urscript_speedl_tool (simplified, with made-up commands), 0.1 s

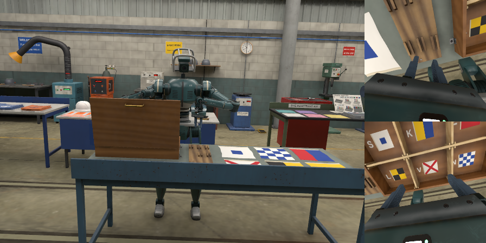R -280 433 2132, -1 100 1, -100 -1 0, 110. L 144 478 2163, -1 100 0, -86 0 51, 34. Base. Camera 663, 1 20 98, 100 -3 0

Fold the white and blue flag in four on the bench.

right: speedl(in_tool([0.000, 0.000, 0.000, 0.00, 0.00, 0.00]), a=5)
right: rq_move(0)
left: speedl(in_tool([0.000, 0.000, 0.000, 0.00, 0.00, 0.00]), a=5)
left: rq_move(176)
set_base([0.001, 0.173, 0.00])
